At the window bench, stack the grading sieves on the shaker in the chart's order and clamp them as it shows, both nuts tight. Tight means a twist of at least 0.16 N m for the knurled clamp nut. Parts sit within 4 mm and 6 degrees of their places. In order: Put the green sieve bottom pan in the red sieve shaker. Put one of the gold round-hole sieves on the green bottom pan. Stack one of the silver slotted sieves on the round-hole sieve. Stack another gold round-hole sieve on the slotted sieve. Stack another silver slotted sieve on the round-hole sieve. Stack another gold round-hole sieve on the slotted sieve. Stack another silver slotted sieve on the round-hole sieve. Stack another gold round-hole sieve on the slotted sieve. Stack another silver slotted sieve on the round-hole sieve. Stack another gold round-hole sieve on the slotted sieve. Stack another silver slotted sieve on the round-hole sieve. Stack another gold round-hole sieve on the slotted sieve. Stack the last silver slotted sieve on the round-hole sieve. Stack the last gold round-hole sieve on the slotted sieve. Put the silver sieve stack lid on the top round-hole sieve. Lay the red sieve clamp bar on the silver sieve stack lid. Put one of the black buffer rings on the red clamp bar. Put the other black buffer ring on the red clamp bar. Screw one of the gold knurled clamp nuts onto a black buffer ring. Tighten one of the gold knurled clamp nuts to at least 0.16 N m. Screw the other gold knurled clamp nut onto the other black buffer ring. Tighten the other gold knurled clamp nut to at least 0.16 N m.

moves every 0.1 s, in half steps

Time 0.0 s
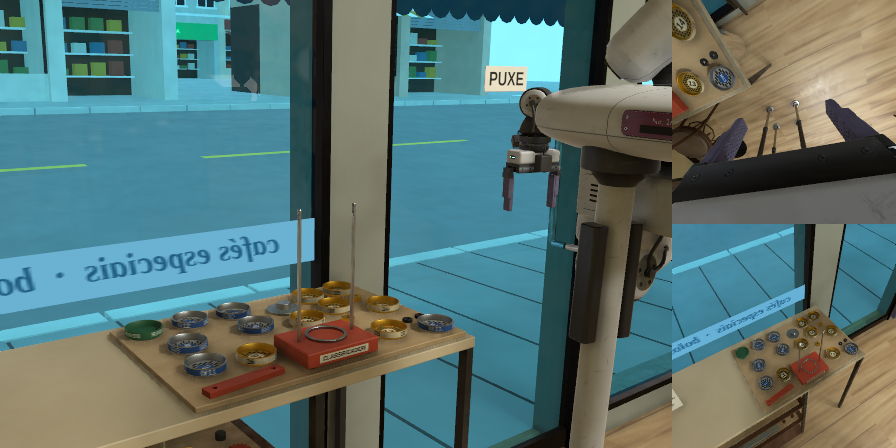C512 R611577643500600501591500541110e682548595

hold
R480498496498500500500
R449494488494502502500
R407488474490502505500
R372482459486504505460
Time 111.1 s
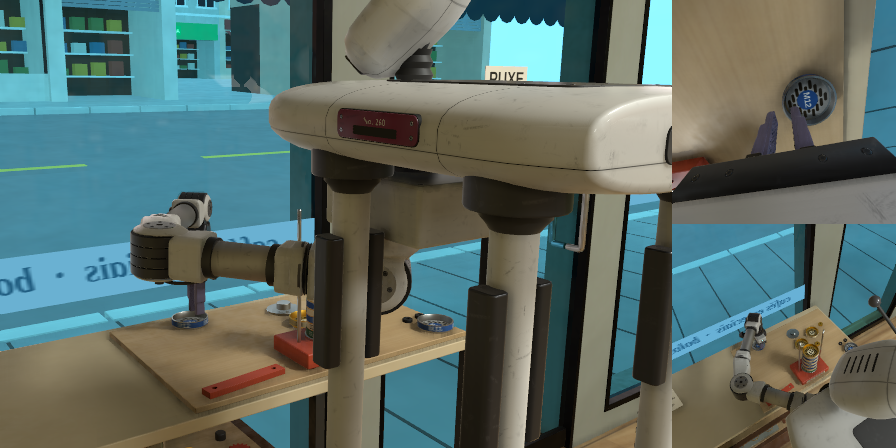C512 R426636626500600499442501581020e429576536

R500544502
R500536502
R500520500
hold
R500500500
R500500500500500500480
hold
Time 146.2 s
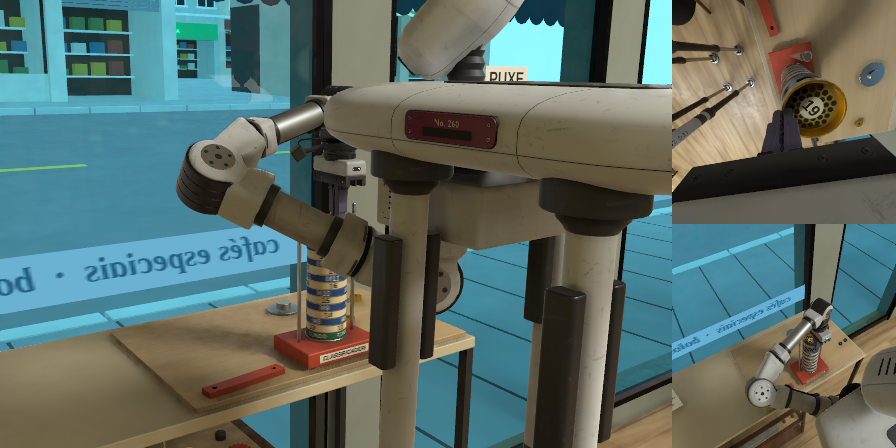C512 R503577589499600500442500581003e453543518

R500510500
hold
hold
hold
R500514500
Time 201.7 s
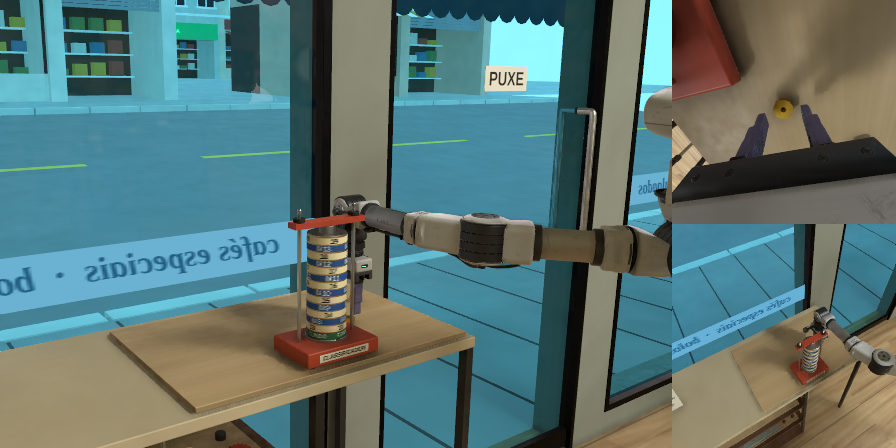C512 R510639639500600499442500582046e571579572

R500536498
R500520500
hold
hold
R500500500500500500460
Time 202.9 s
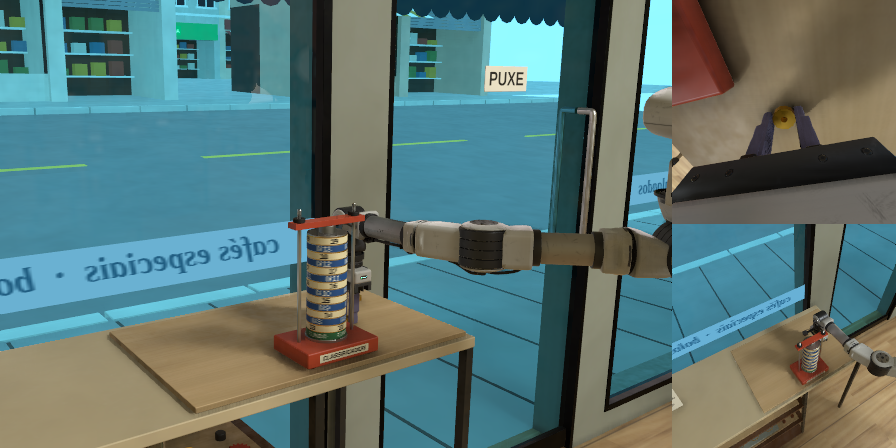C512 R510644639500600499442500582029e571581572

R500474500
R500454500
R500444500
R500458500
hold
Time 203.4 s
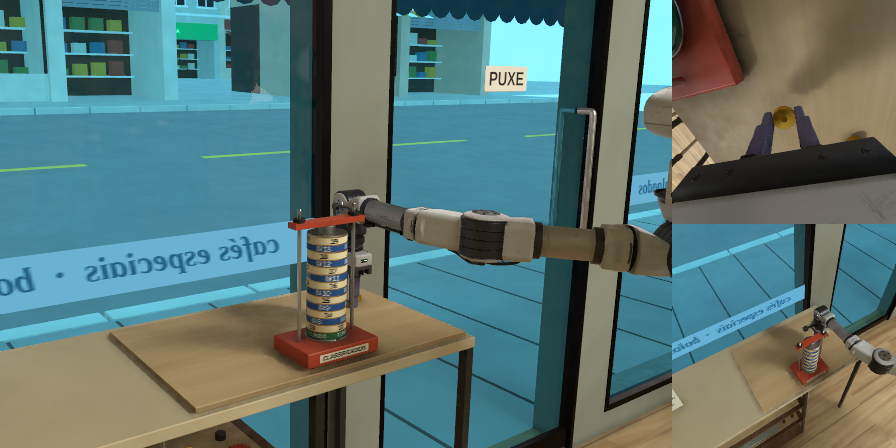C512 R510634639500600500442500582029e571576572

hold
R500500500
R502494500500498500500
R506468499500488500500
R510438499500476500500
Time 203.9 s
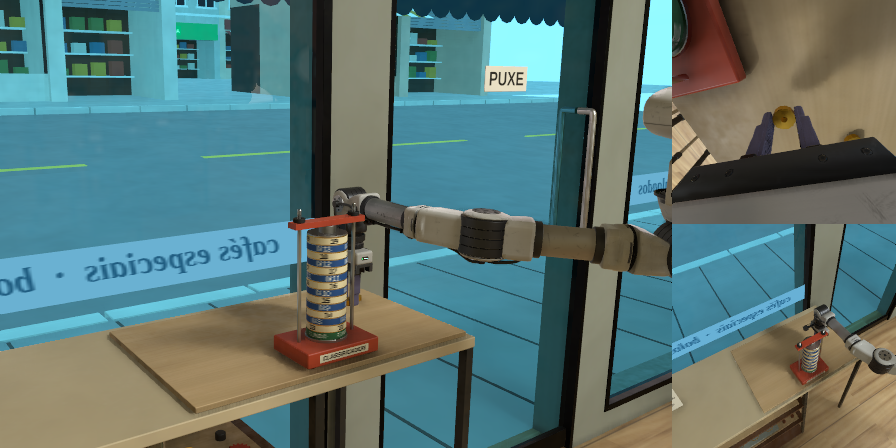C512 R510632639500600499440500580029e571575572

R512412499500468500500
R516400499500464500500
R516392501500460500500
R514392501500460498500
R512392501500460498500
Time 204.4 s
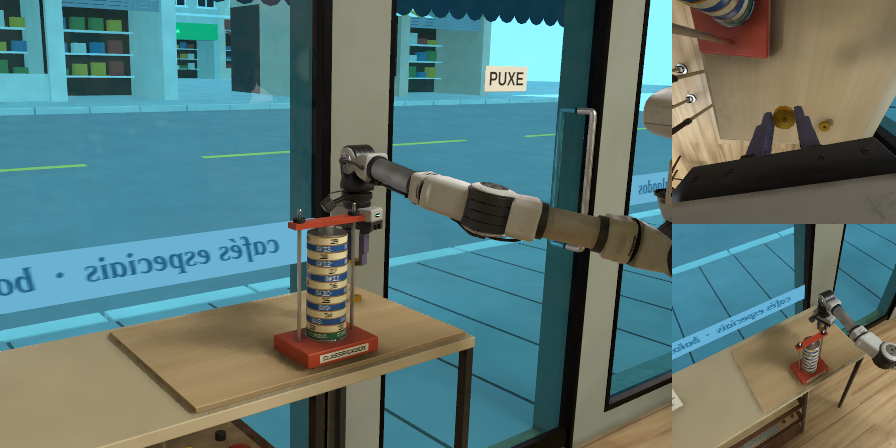C512 R514606639500600500417500556029e572563572

R512396501500462500500
R508408501500464500500
R504424502500472500500
R502456502500484500500
hold
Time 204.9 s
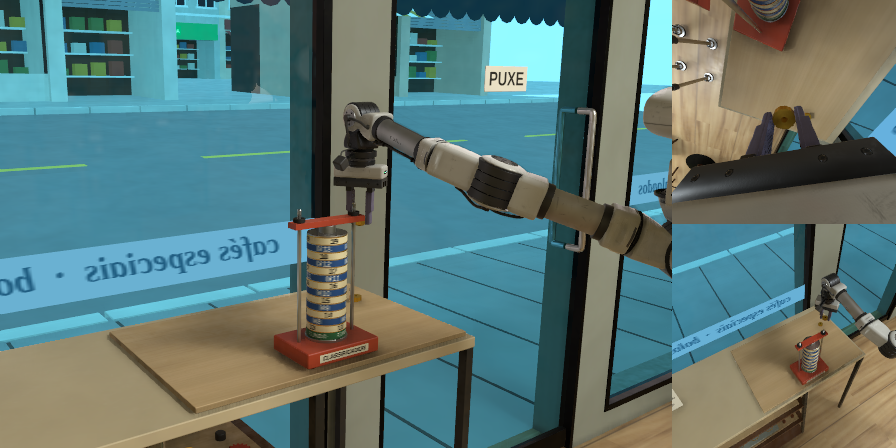C512 R516585640500600500405500532029e576552577

R500500500
hold
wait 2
B501503500
B505509500
B509518500
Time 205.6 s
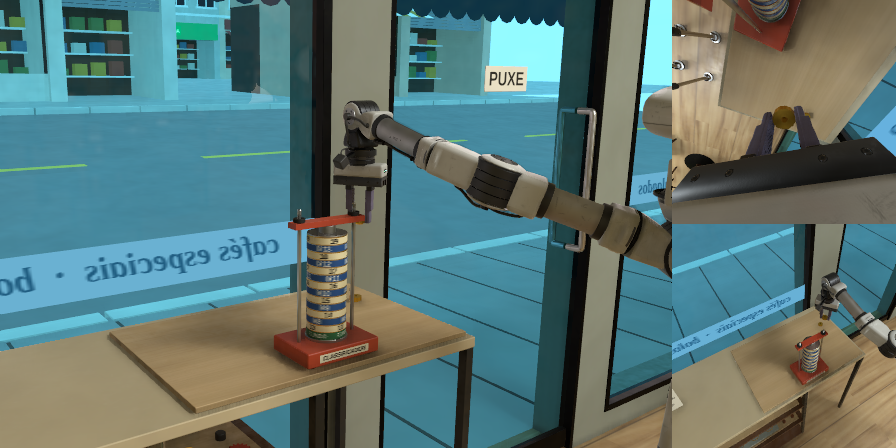C512 R515585639500600500405500532029e574552577

B514527500
B517533500
R498500498 B519537500
B519537500
B518535500
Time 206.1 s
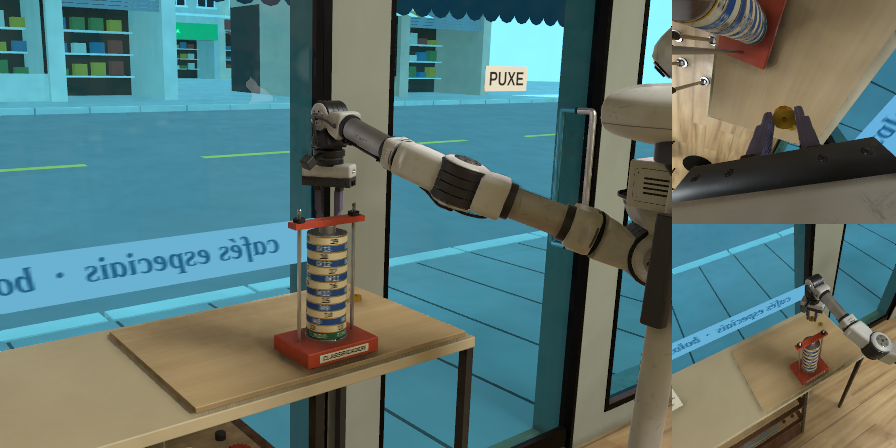C512 R496585637500600500405500532029e556552574

B516530500
B512522500
B507513500
hold
hold
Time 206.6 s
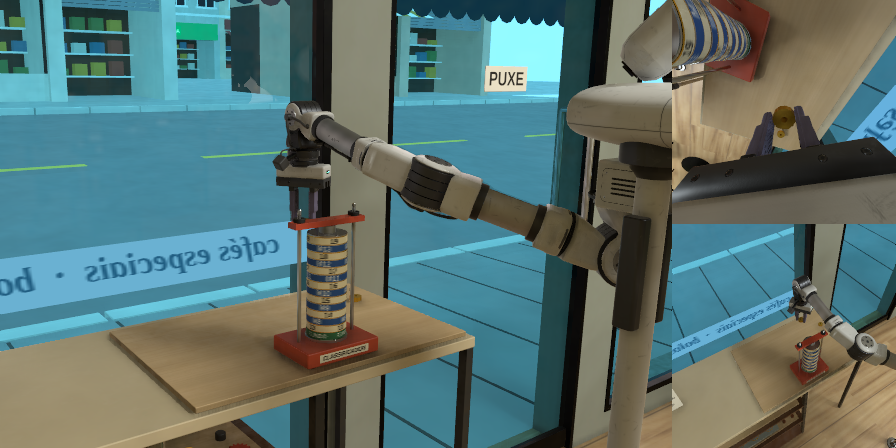C512 R485586635500600500405500532029e545552573

hold
hold
hold
hold
hold
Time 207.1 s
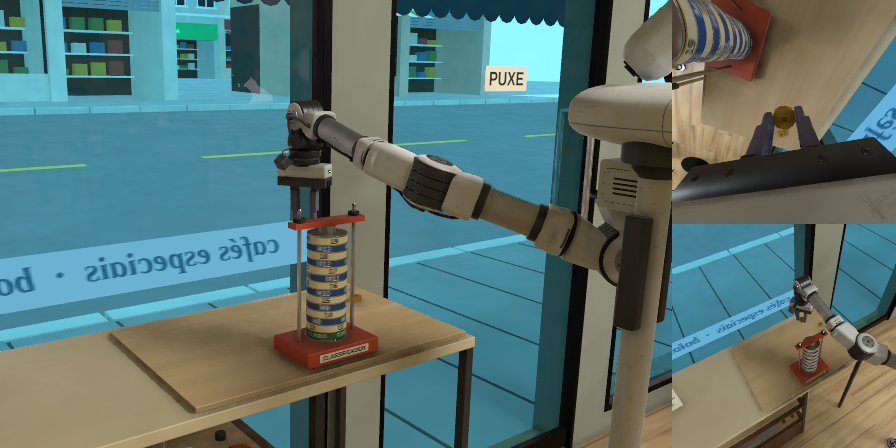C512 R485585635500600500405500532029e545552573

R502484482500490500500
R503472462500478500500
R503462444500470500500
R503462438500466500500
R502460434500464500500
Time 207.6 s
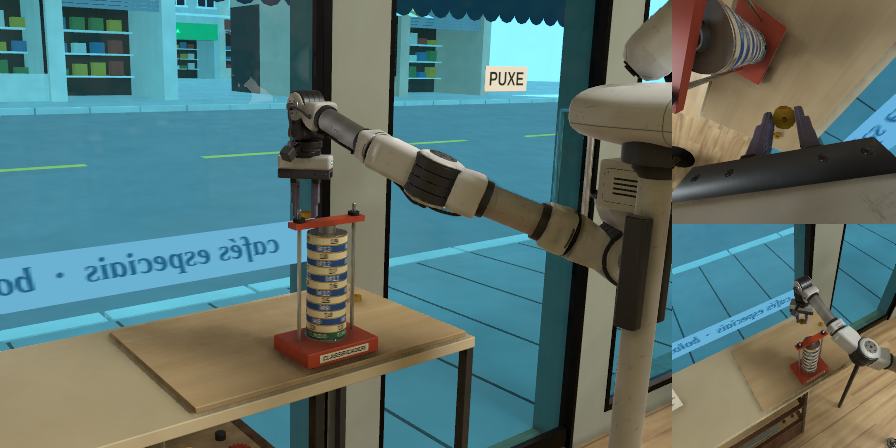C512 R486579625500600500401500514029e545548563

R502462434500462500500
R502462432500462500500
R502462432500464498500
R500464432500464498500
R500466432500464500500
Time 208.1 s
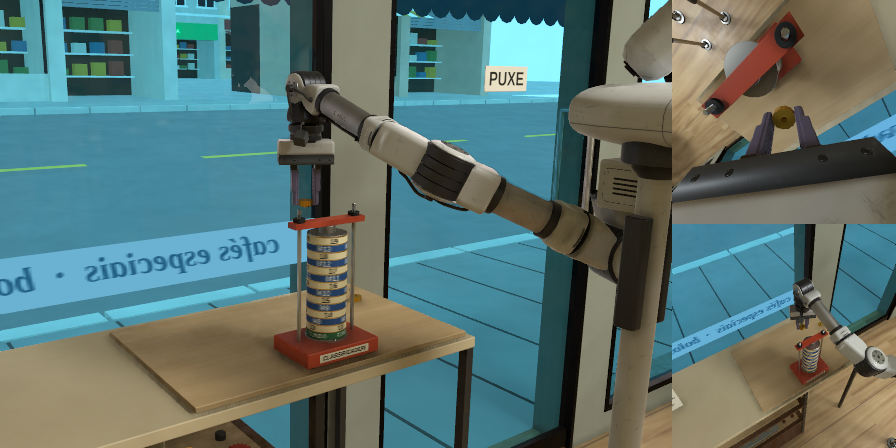C512 R486569608500600500402500481029e547543550

R500468430500464500500
R500468428500462500500
R498468430500462500500
R498470434498466500500
R497480444498472498500
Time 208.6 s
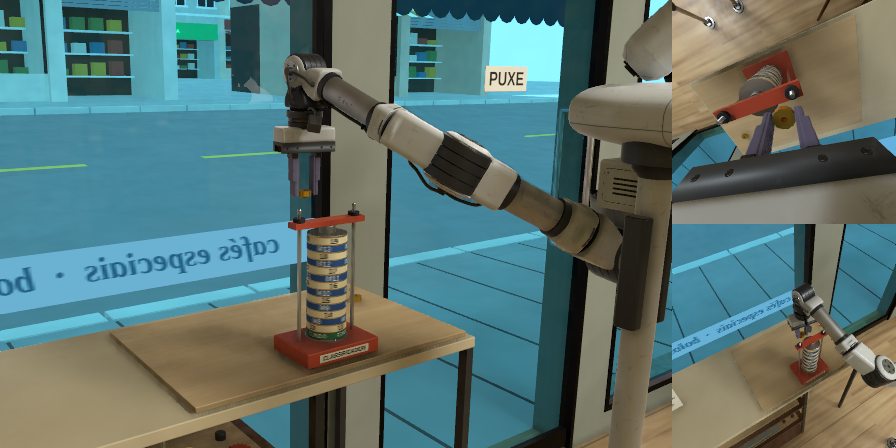C512 R486561590500600500413500451029e551539538

R496490458500478498500
R498502476500488500500
R499508492
R500508500
hold
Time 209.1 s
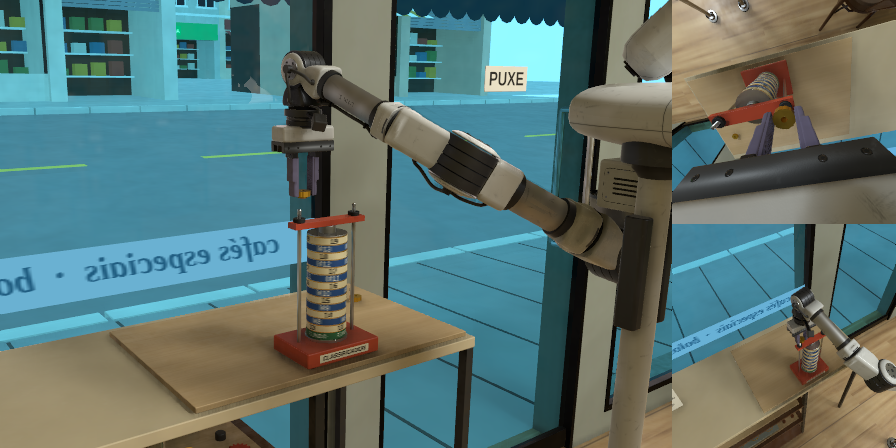C512 R486561584500600500418500442029e552538535

R500502500
hold
hold
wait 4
R502500500
hold
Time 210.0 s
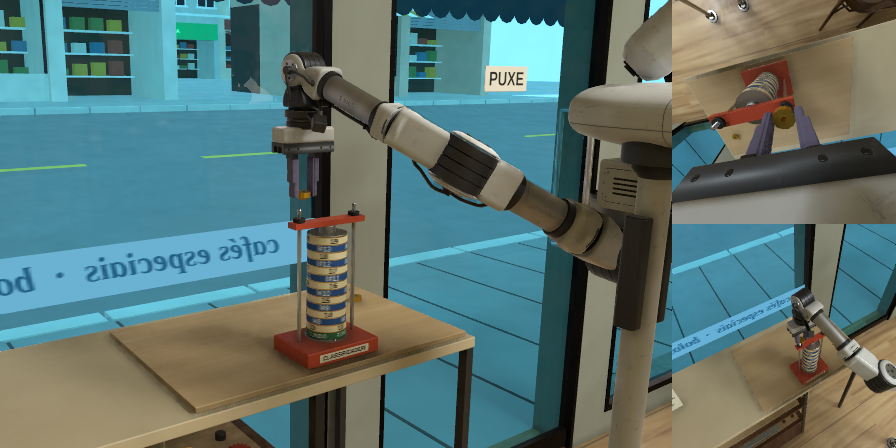C512 R486562584500600500418500442029e552539534

hold
hold
R498500502
R497502506
R495506508
R495508508
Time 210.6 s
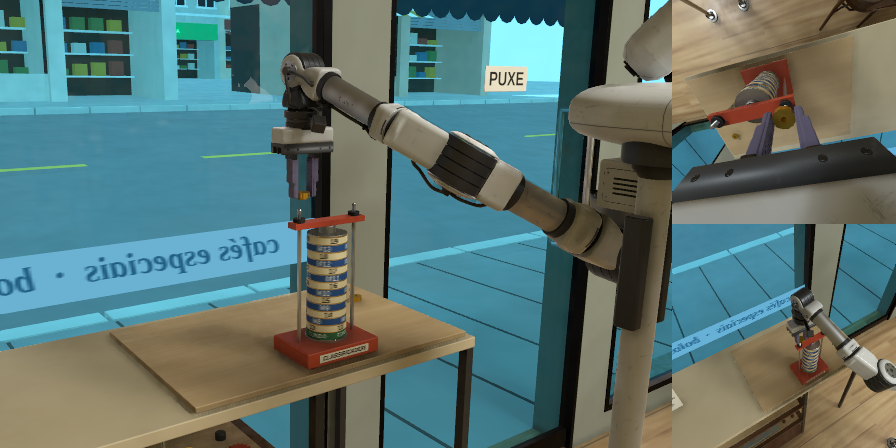C512 R485562586500600500418500442029e552539535

R497508506
R497508506
R497510506
R498510504
R500510502
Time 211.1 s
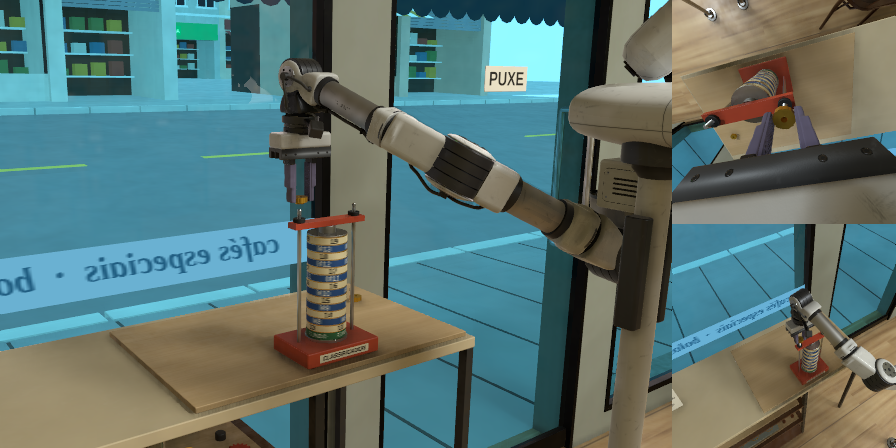C512 R485565587500600500418500442029e551540536

R500508500
R500508500
R500508500
R500508500
R500508500
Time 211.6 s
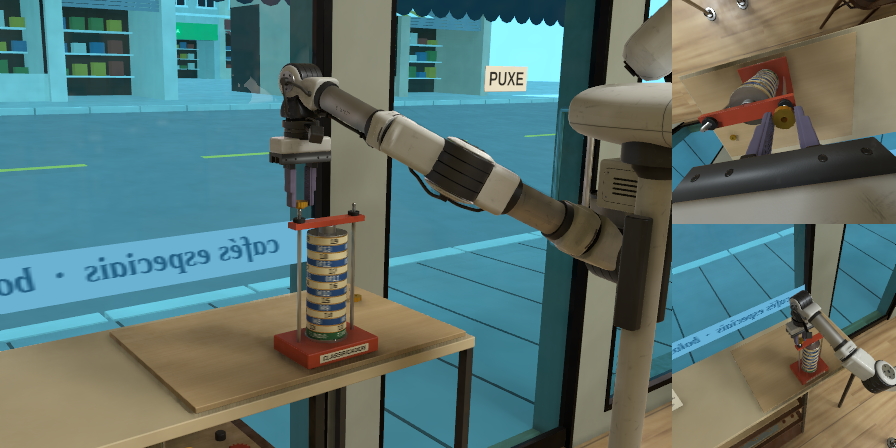C512 R485567587500600500418500442029e550541535

R500508500
R500508500
R500510500
R500500500500500500500
R500494502
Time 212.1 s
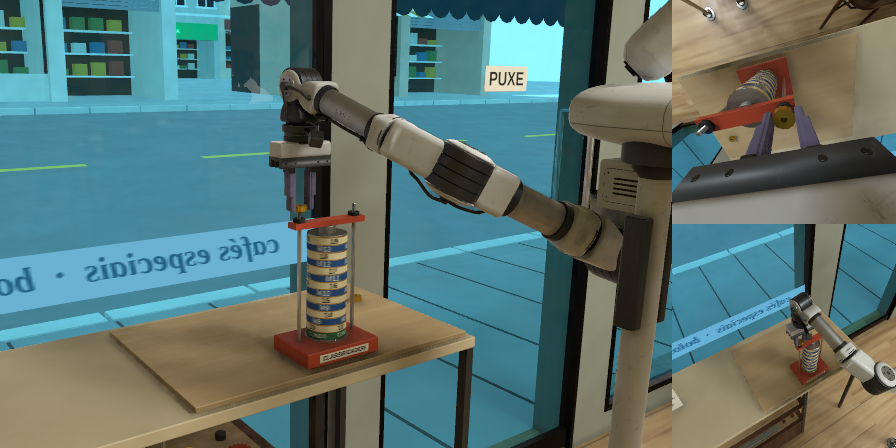C512 R484568587500600499418500442029e550542534

hold
hold
hold
hold
R500498500
R500498500502500498500
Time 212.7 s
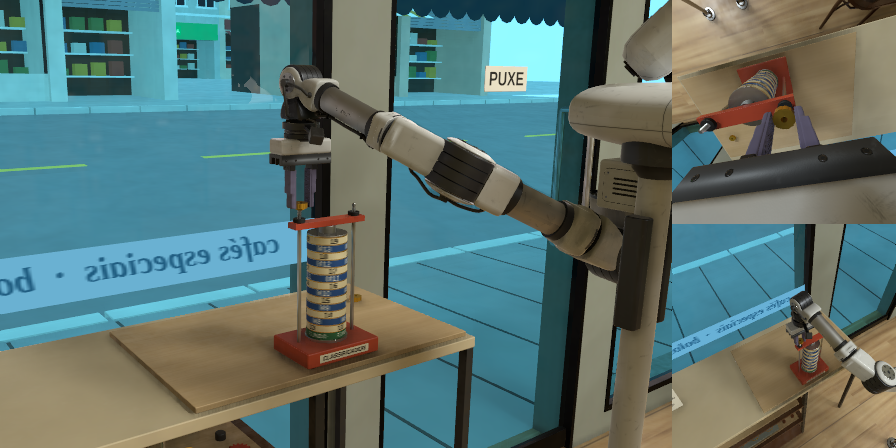C512 R485567587500600500418499442029e551541535

R500500500
R500504500
hold
R500504502
R500504502
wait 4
R500504504
R502504502
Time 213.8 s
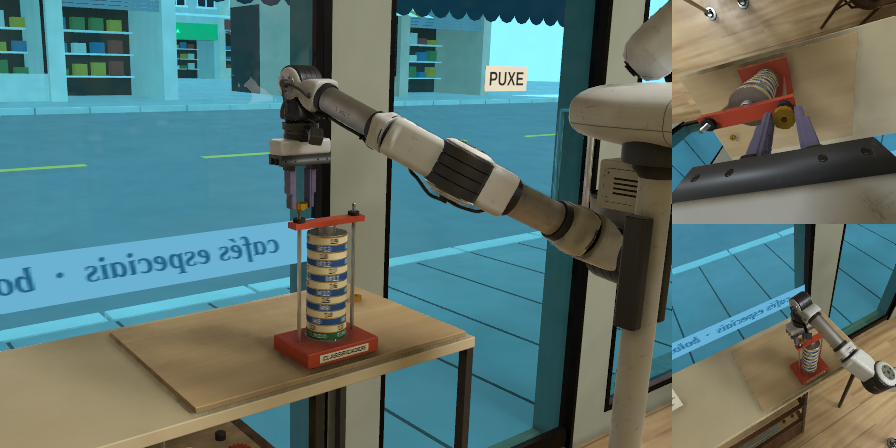C512 R485567587500600500418500442029e550541535

hold
R502504500
R500504500
R498504502
hold
R498504502
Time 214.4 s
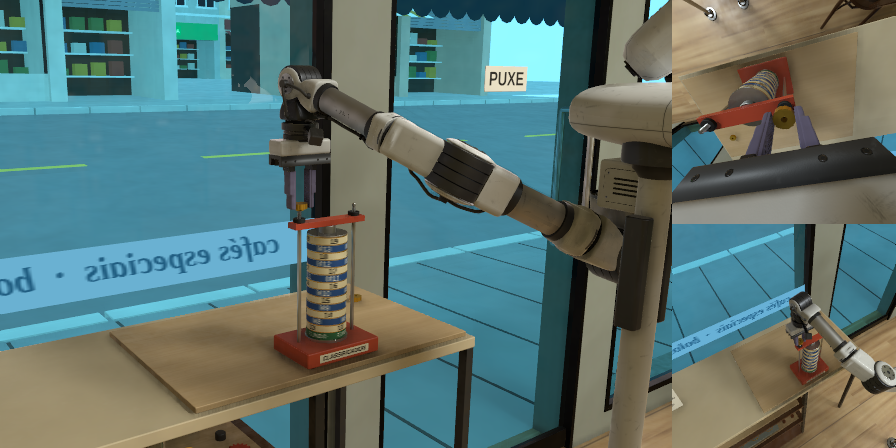C512 R484568587500600500418500442029e550541535

hold
R500504500
R500502500
R500502500
R500502500
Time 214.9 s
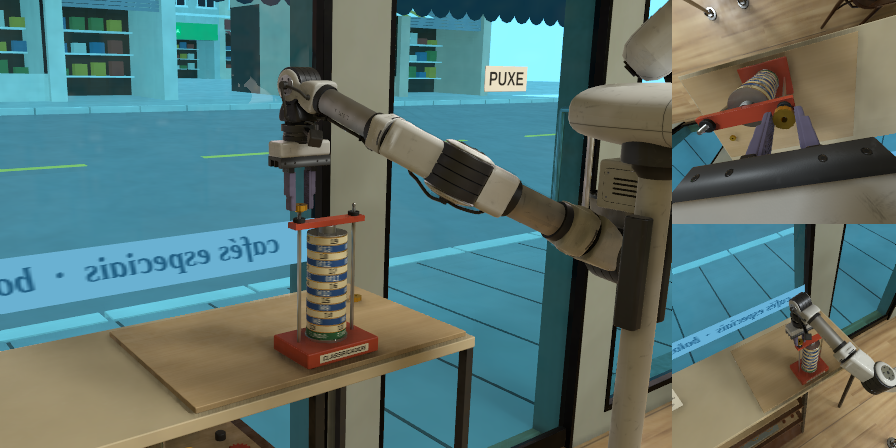C512 R484568587501600500418501442029e550542534

R500504500
R500504500
R500504500
R500504500
R500504500
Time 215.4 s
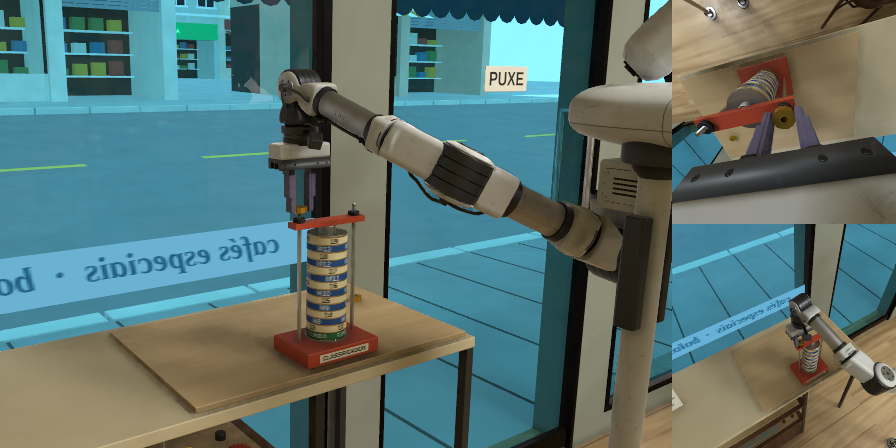C512 R484569587501600500418501442029e550542534

R500504500
R500504500
R500506500
R500506500
R500506502
hold
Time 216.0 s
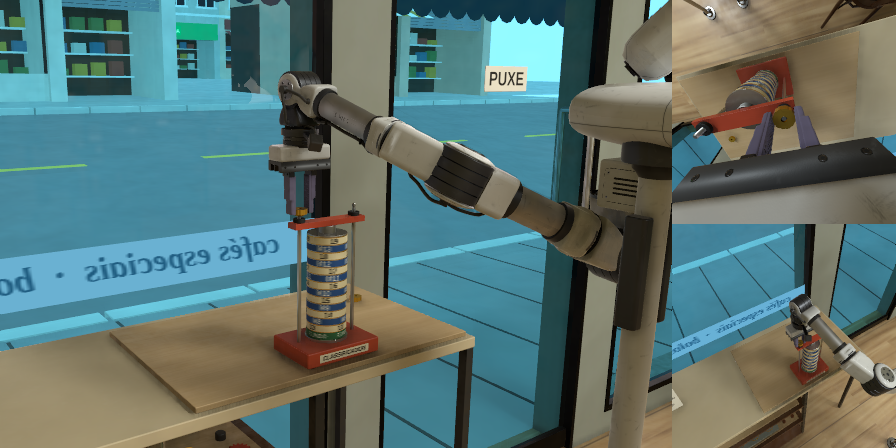C512 R484570587500600500418500442029e550543533

hold
hold
hold
R498506500
R498504500
R500500500
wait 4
R500496500500534500500
R500496500500572500500
R500496500500598500500
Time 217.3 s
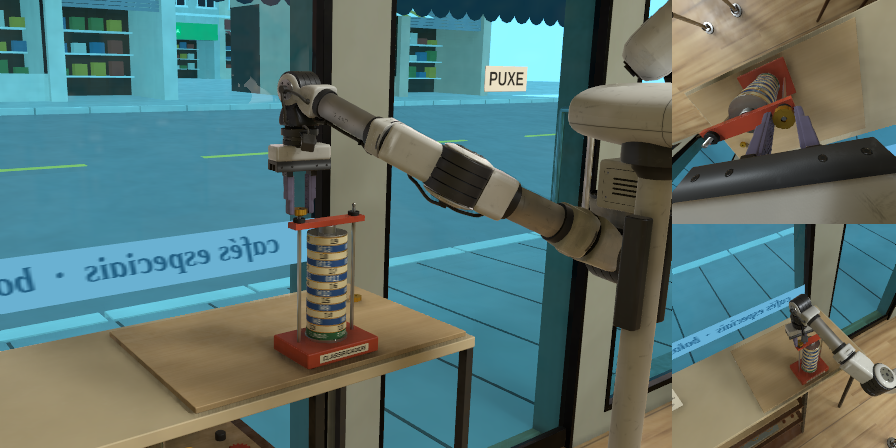C512 R484570587501600500407501463029e550543533

R500496500500610500500
R500496500500616500500
R500496500500618500500
R500496500500618500500
R500496500500618500500
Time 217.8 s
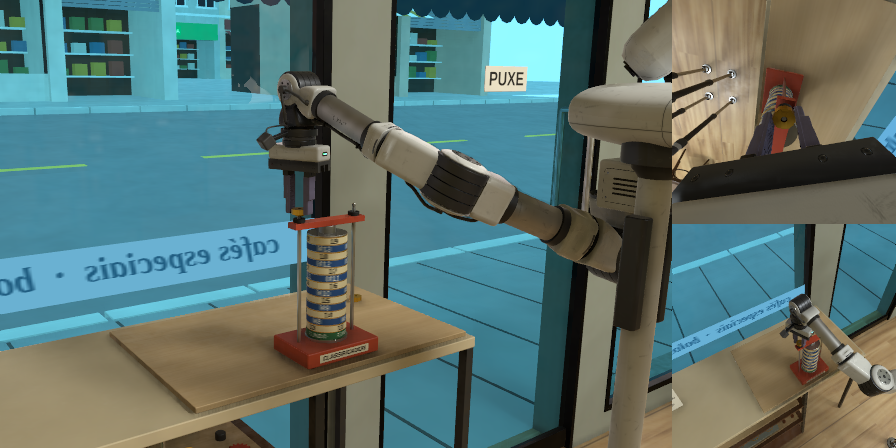C512 R484570587500600500419501558029e549546534

R502496500500618500500
R502496500500618500500
R502496500500618500500
R502496500500618500500
R502496500500608500500
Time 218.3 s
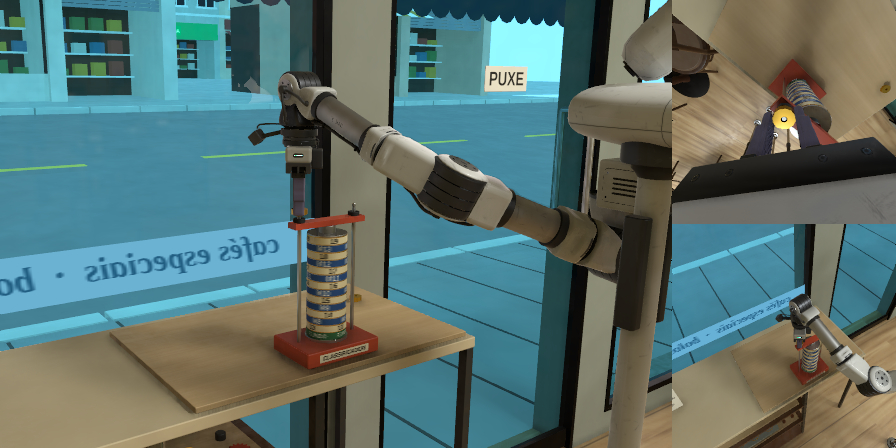C512 R484570587500600500509500600029e548548534

R502496498500590500500
R502496498500554500500
R502494498500522500500
hold
hold
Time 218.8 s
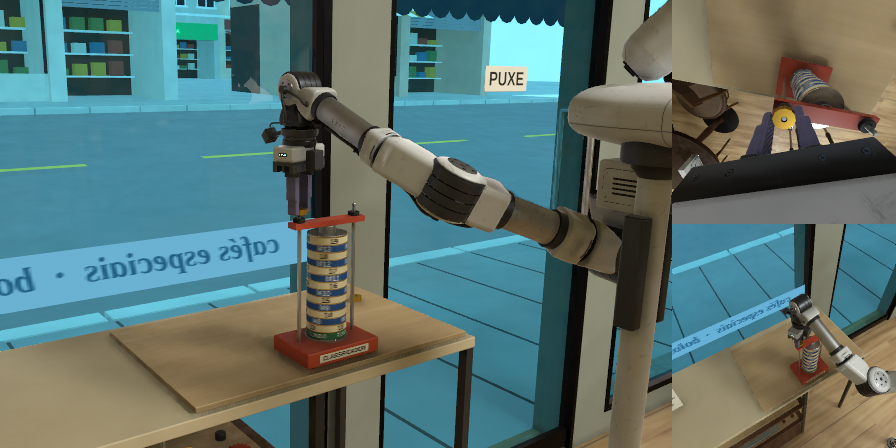C512 R484570587500600500550500587029e547549534

R502498500500500500500
hold
hold
hold
R500498500500500500500
hold
hold
hold
R500500500
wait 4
R500500500500500500514
R500500500500500500509
hold
hold
hold
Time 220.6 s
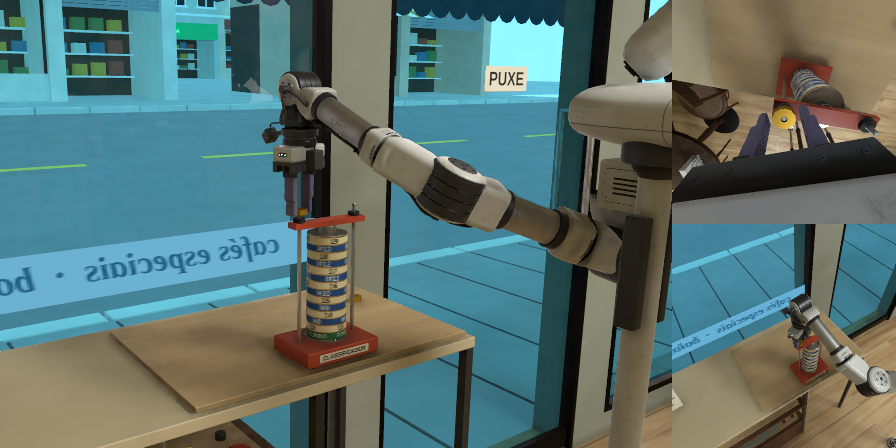C512 R484570587500600500550500586039e547549534

hold
R500496500500482500500
R502496498500448500500
R502498498500416500500
R502500498502394500500
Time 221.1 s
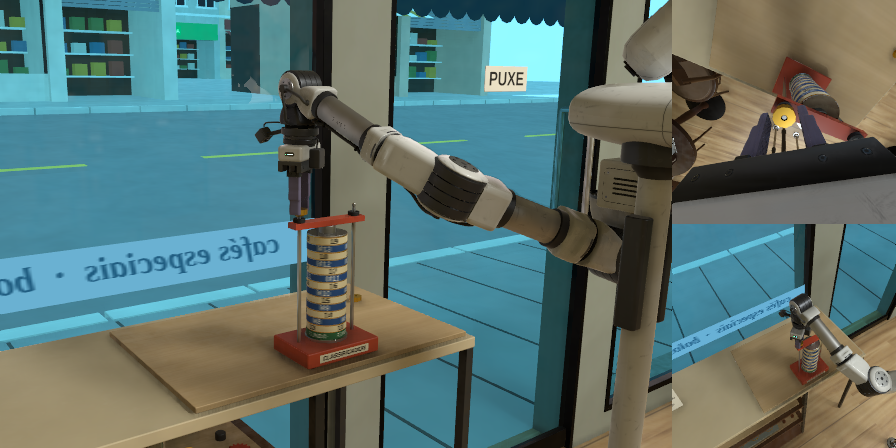C512 R484570587500600499521501598038e548548534

R500500500502384500500
R500500500502380500500
R500500500500378500500
R502500500500378500500
R500500500500380500500
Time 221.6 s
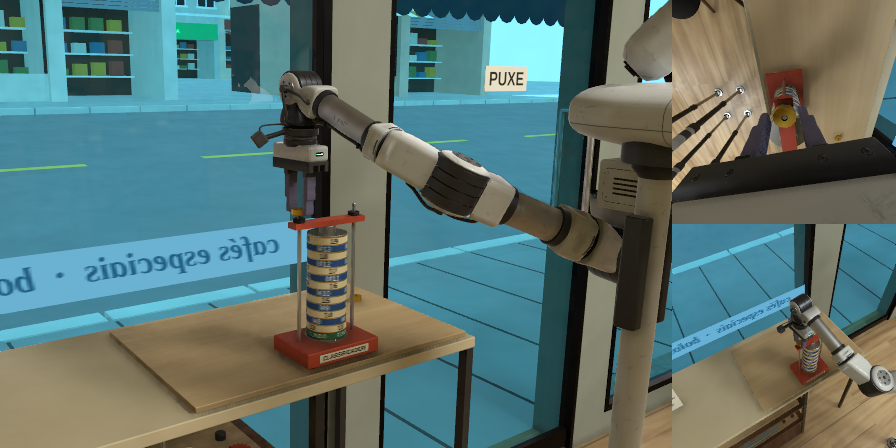C512 R484570587500600500425500567038e549546533

R500500500500380500500
R500500500500378500500
R500500500500378500500
R500500500500380500500
R500500500500380502500
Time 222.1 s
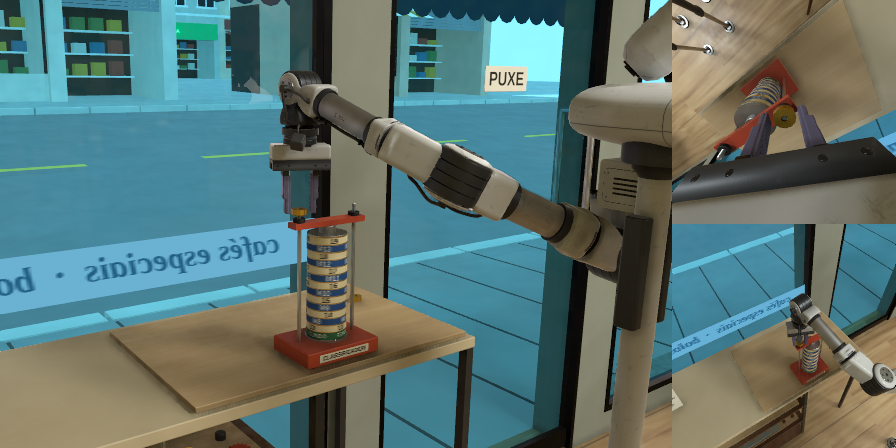C512 R484570587500600499406500467038e550543534

R500500500500378502500
R500500500502378500500
R500500500502380500500
R500500500500380500500
R500500500500380500500e502494502
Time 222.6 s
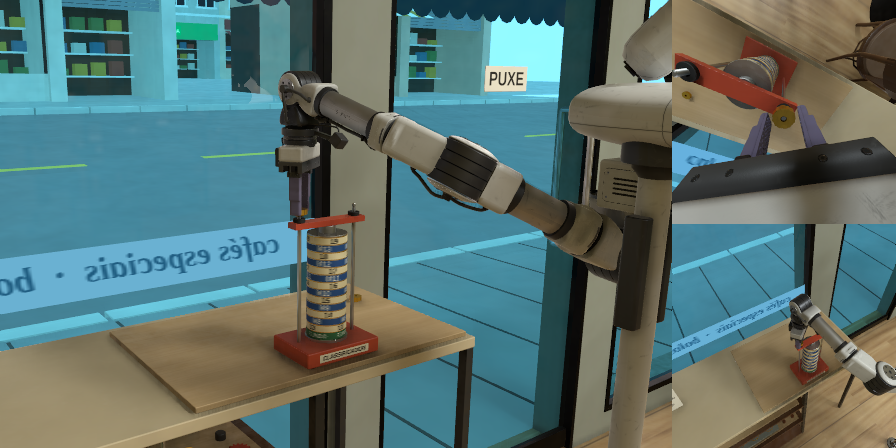C512 R484570587500600500483500401038e551540533

R500498502500378500500e498504500
R500500500500378500500
R500500500500380500500
R502500500500380500500e498502498
R502500500500378500500
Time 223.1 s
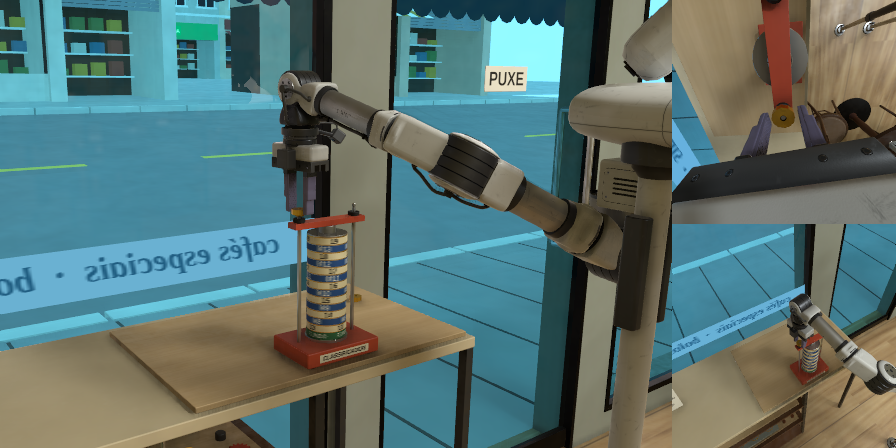C512 R484570587500600500578500438038e552540533

R500502500500378500500
R498500500500380500500e500500500
R500498500500386500500e496510500
R500500500500396498500
R500500500500420500484
